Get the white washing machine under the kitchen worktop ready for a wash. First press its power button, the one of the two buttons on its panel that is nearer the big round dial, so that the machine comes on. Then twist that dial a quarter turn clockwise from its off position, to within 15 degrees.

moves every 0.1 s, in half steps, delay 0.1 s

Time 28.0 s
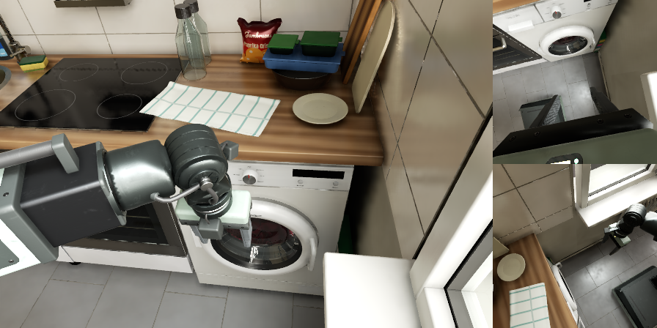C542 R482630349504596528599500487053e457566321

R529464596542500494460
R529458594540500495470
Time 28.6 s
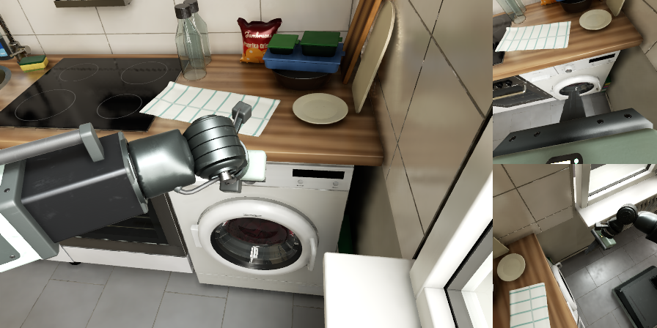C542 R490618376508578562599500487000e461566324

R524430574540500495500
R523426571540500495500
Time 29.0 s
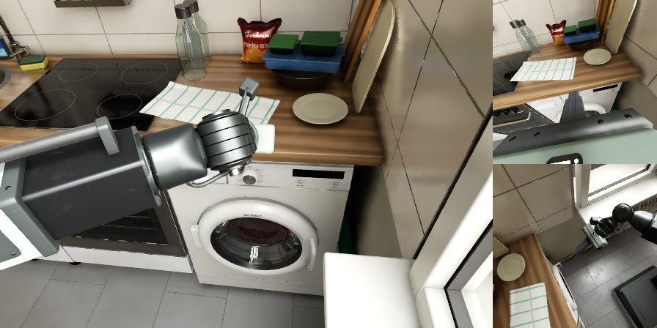C542 R495602394511554583599500487000e466566328

R521414555542500494500
R520410551542500494500
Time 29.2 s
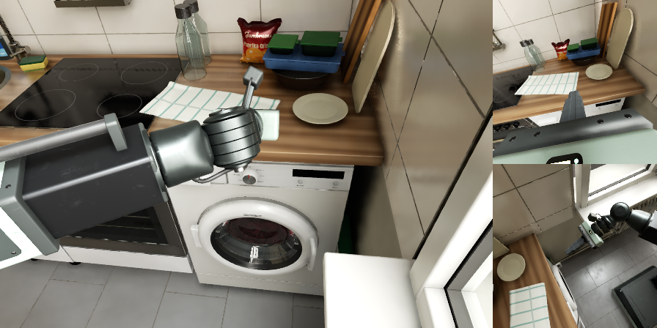C542 R498594400512541590599500487000e467566329

R520408542542502494500
R519408537540502495500
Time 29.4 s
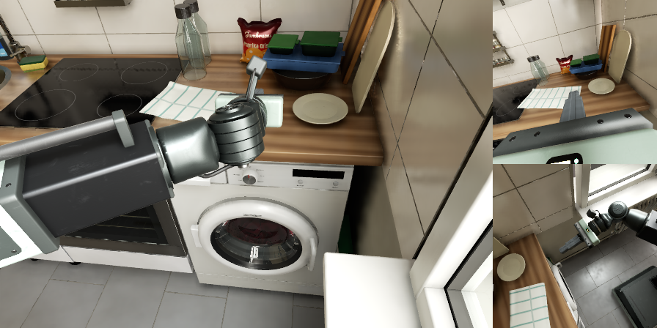C542 R500585405513528595599500487000e469566331

R518406531540500495500
R518404524542500494500
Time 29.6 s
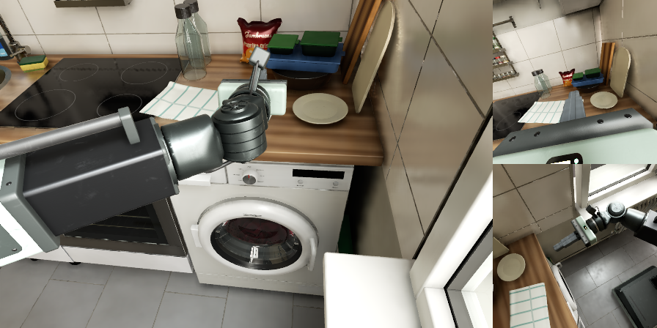C542 R502575408513514598599500487000e471566332

R513426513532500495500
R505460505
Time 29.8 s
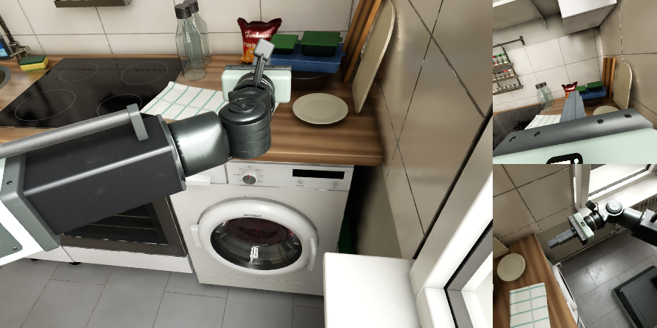C542 R503568410513503599599500487000e472566333

hold
R500494500
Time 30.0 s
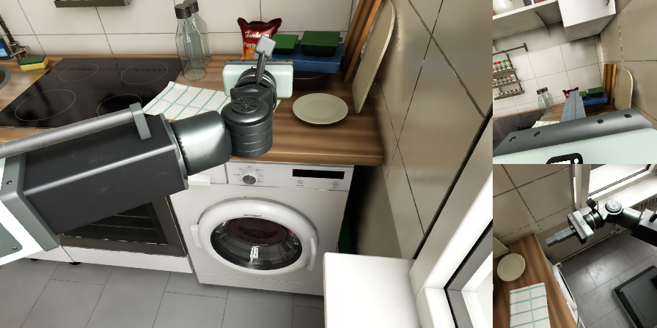C542 R503566410513501599599500487000e472566333

hold
R500500500
R500506500500500500500e500506500
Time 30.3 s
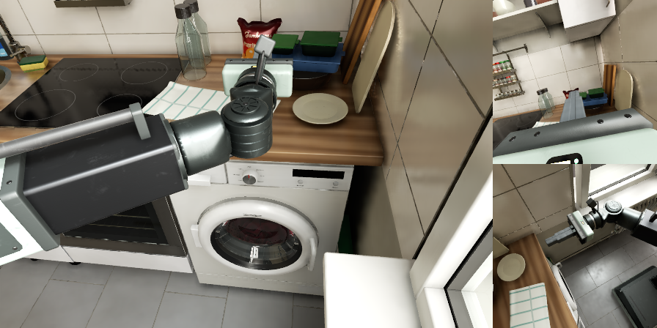C542 R503566410513500599599500487000e472566333

R500512500e500514500
R500520500e500522500
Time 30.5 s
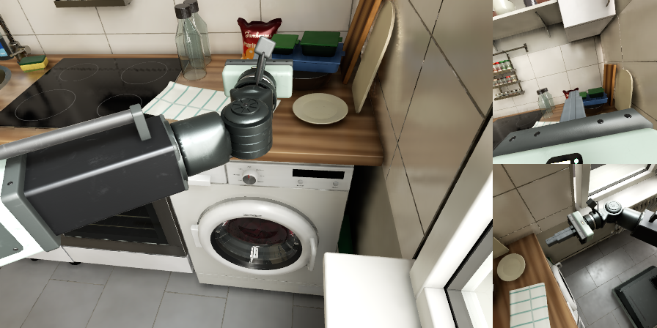C542 R503567410513500599599500487000e472567333

R500526500e500528500
R500532500e500534500
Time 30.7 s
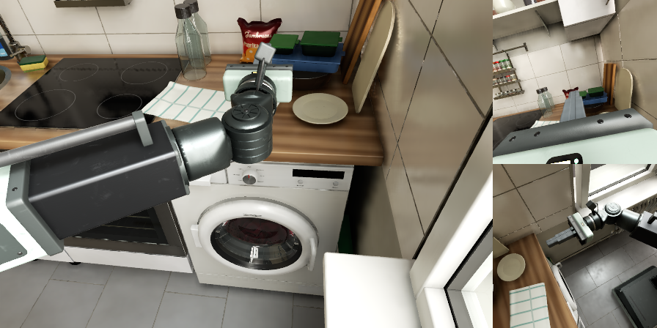C542 R503570410513500599599500487000e472570333

R500538500e500538500
R500546500e500542500
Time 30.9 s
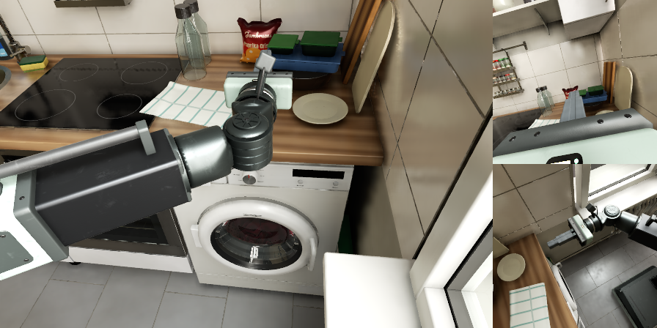C542 R503574410513500599599500487000e472574333

R500552500e500544500
R500556500e500544500
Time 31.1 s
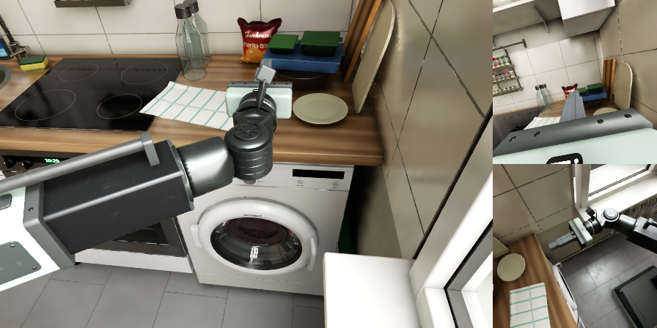C542 R503580410513501599599500487000e472579333

R500552500e500544500
R500550500e500544500
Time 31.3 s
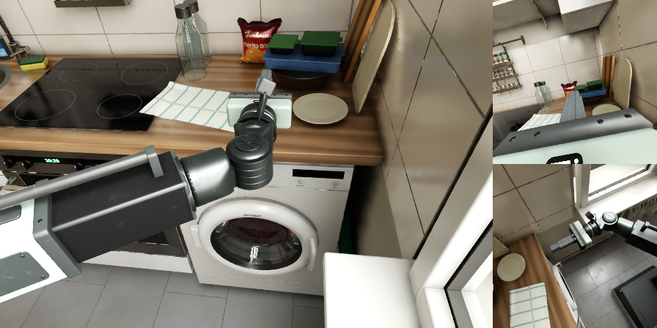C542 R503585410513501599599500487000e472584333

R500550500e500544500
R500548500e500544500
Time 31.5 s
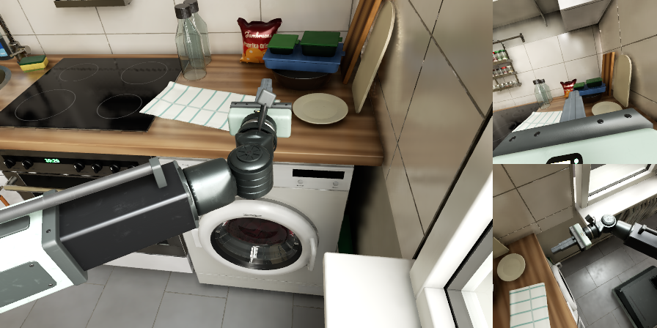C542 R503590410513502599599500487000e472589333

R500550500e500544500
R500550500e500544500
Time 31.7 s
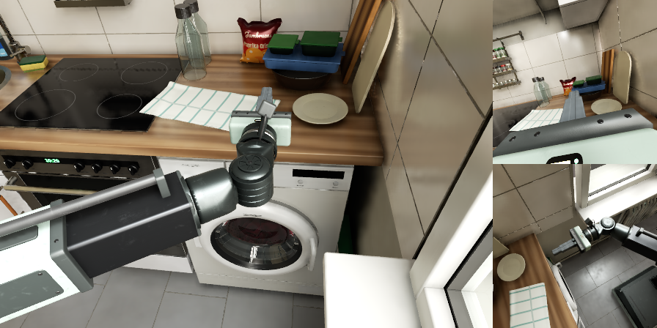C542 R503595410513502599599500487000e472594333

R500548500e500544500
R500548500e500544500
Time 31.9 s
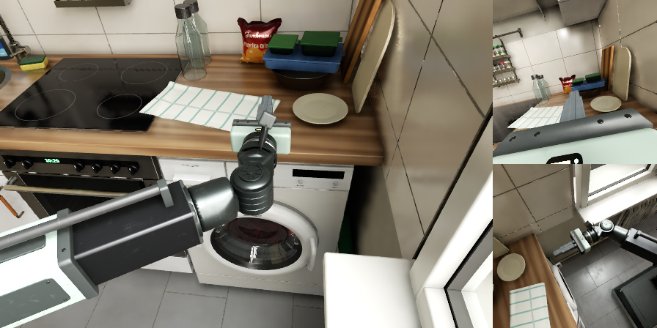C542 R503600410513502599599500487000e472599333

R500548500e500544500
R500550500e500544500
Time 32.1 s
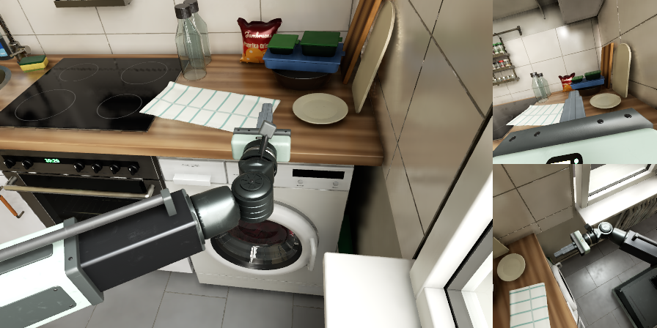C542 R503604410513502599599500487000e472601333

R500550500e500544500
R500550500e500544500
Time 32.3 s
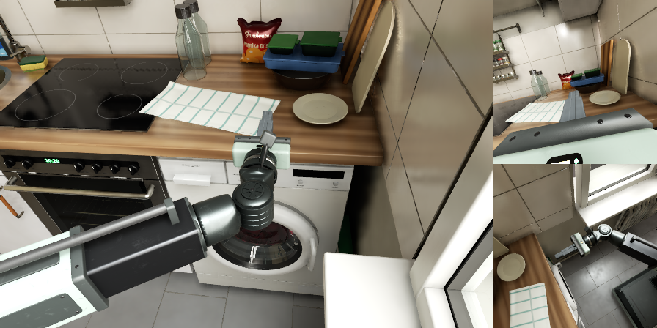C542 R503610410513502599599500487000e472609333

R500548500e500544500
R500548500e500544500
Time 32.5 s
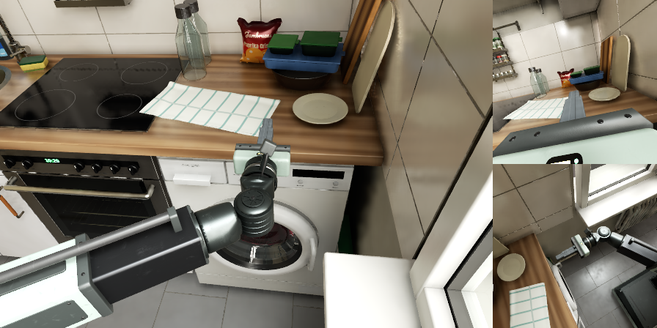C542 R503615410513502599599500487000e472614333

R500548500e500544500
R500550500e500544500
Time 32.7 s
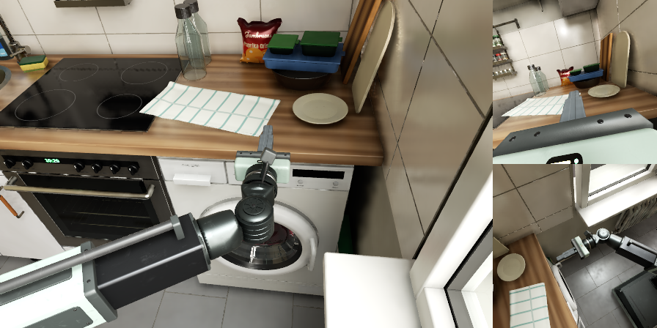C542 R503620410513502599599500487000e472619333

R500550500e500544500
R500550500e500544500
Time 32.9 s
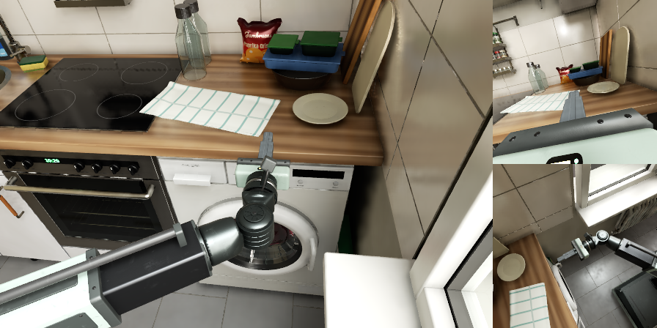C542 R503625410513502599599500487000e472624333

R500550500e500544500
R500548500e500544500
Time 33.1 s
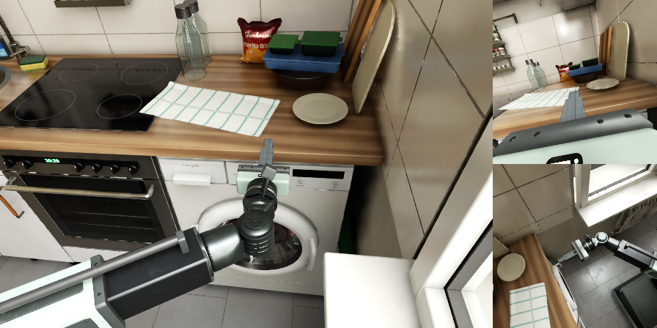C542 R503630410513502599599500487000e472629333

R500548500e500544500
R500546500e500544500
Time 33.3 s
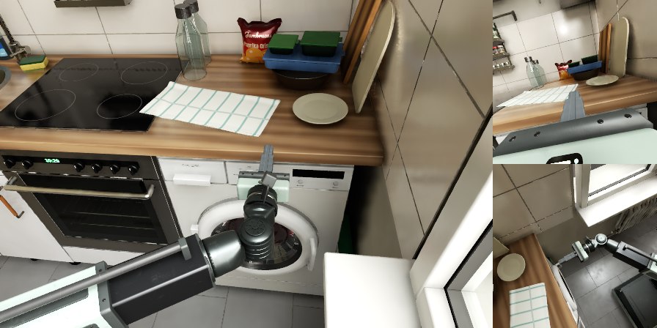C542 R503635410513502599599500487000e472634333

R500548500e500544500
R500550500e500544500
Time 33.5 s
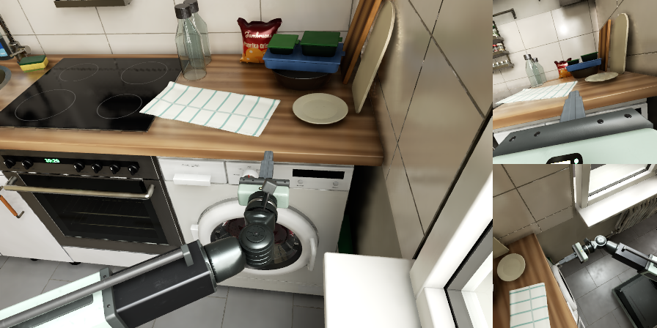C542 R503640410513501599599500487000e472639333

R500550500e500544500
R500548500e500544500
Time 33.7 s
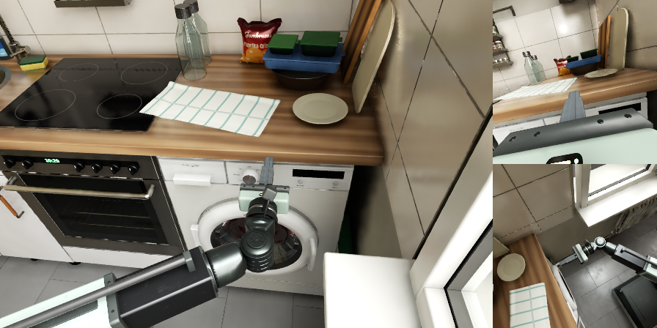C542 R503645410513502599599500487000e472644333

R500548500e500544500
R500550500e500544500
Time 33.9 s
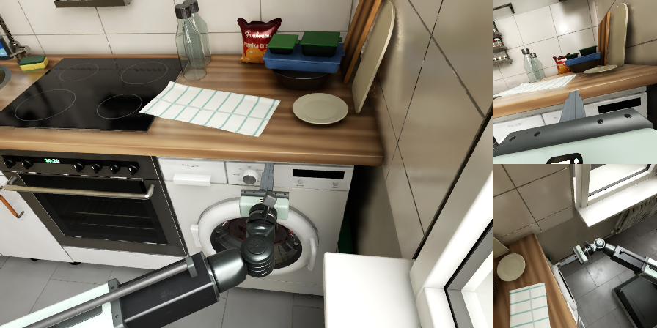C542 R503650410513502599599500487000e472649333

R500548500e498544500
R500548500e498544500
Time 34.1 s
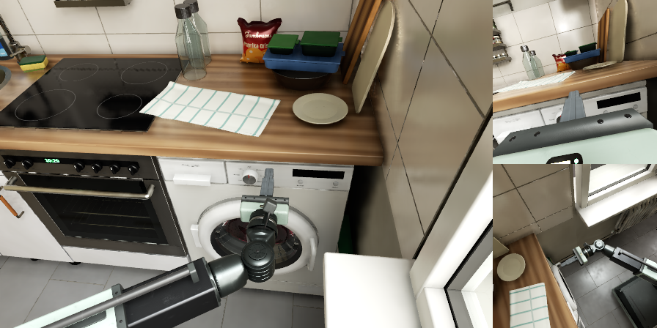C542 R503655410513502599599500487000e472654333

R500544500e500544500
R500540500e500544500
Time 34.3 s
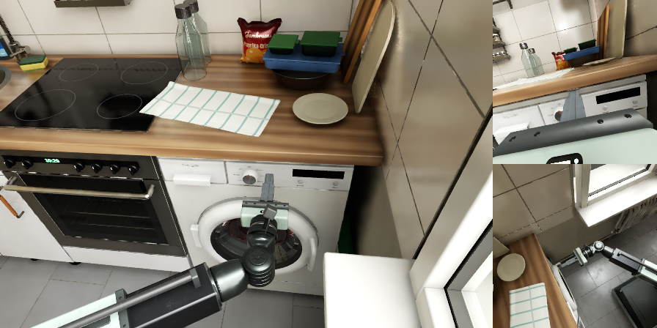C542 R503660410513501599599500487000e472659333

R500532500e500538500
R500524500e498528500
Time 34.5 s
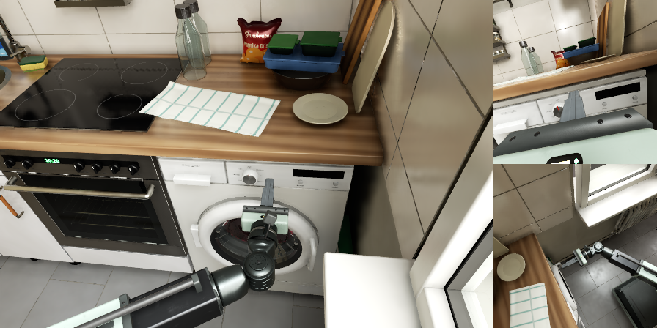C542 R503664410513500599599500487000e472663333

R500514500e498516500
R500508500e498510500
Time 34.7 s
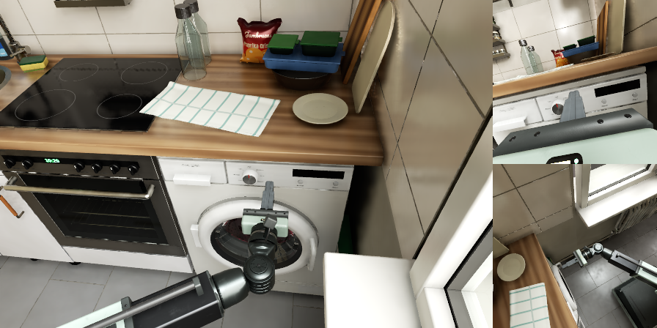C542 R503665410513500599599500487000e472665333

Re498504500
hold
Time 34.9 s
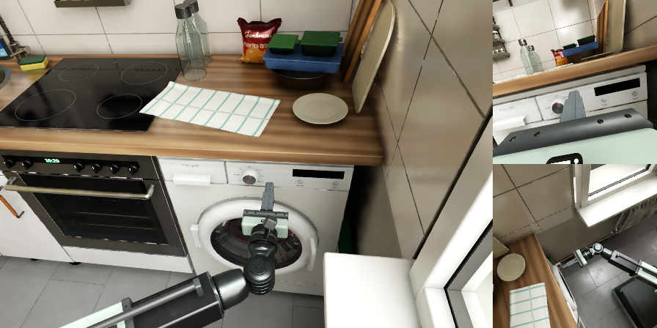C542 R503666410513500599599500487000e472666333

R500500500
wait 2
R500502500
R500514500e498514500
R500530500e498532500
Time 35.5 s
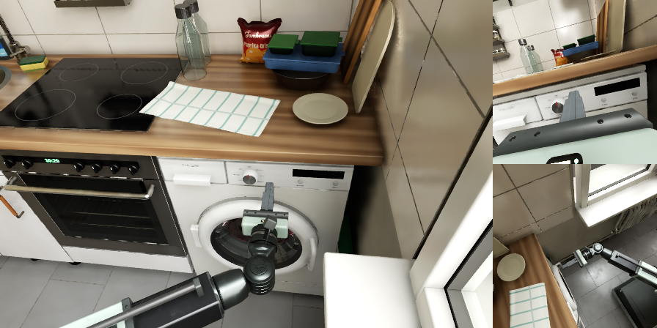C542 R503666410513500599599500487000e472667333

R500544500e498542500
R500550500e500544500
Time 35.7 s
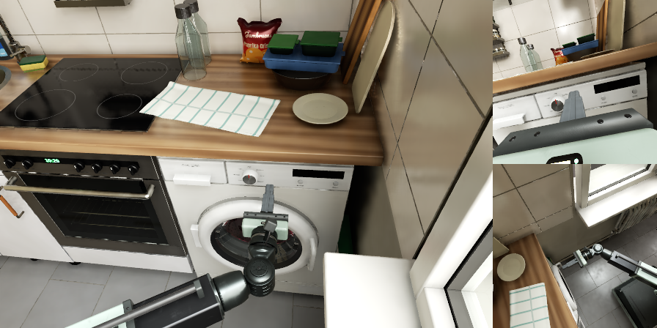C542 R503670410513500599599500487000e472671333

R500550500e500544500
R500542500e500544500
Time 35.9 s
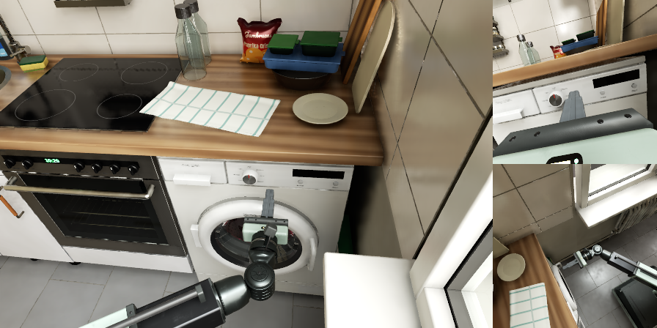C542 R503676410513501599599500487000e472676333

R500528500e498532500
R500510500
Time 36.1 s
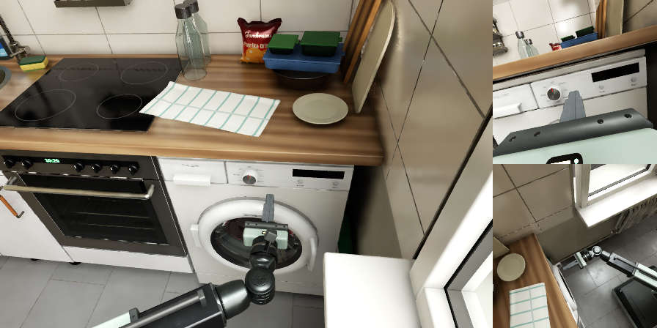C542 R503680410513500599599500487000e472680333

hold
hold
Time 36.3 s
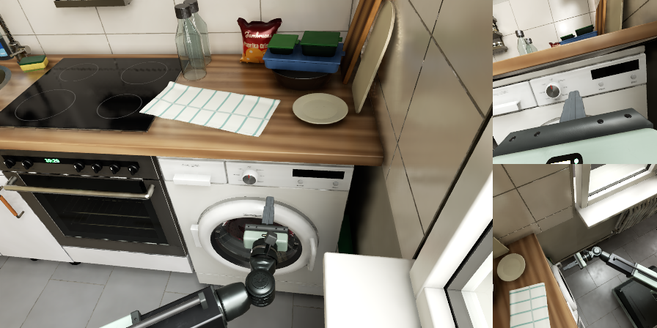C542 R503680410513500599599500487000e472680333

hold
R533504511498500500500
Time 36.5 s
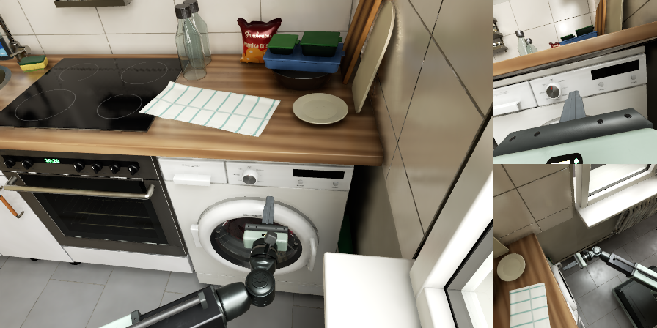C542 R503680410513500599599500487000e472680333

R568510525496500501500
R586514541494500501500
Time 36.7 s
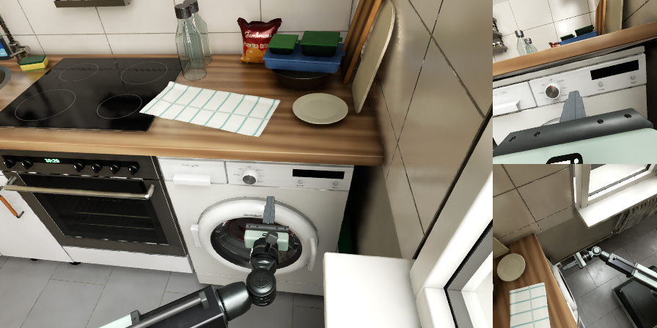C542 R508681412513501599599500487000e479680336

R584514552494500501500
R571512555496500501500
